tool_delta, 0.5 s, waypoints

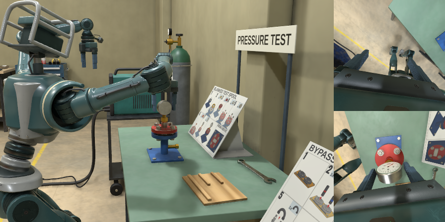R -11 281 1390, 0 100 1, 95 0 31, 77. L -405 121 1711, 0 100 0, 65 0 -76, 110. Base. Camera 499, 0 21 98, 100 0 0

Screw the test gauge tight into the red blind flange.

R500500500500500384500 B500500500
